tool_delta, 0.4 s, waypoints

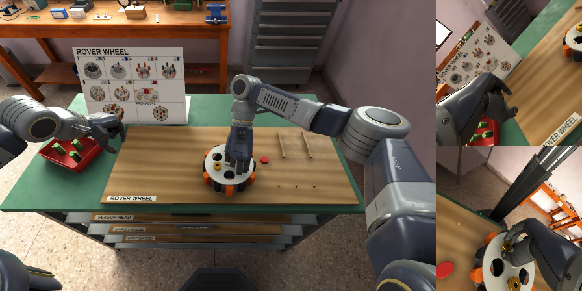R 76 539 341, 0 100 -1, -13 -1 -99, 20, tips 15 29 124, 23 63 125, 6 63 124, -10 41 65, -21 39 59. L -295 463 365, 0 100 0, -26 0 -96, 17, tips 15 -25 124, 15 -69 126, 6 -43 74, -10 -40 66, -21 -39 59. Base. Head 0 52. Camera 637, 0 79 61, 100 0 0

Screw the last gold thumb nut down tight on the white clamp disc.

R501501500501501532483t502517495i499491497m499494498r500500496l501500496 L499500500500500501501t500499500i500500500m500500500r500501500l500500501 B500500500 E505498
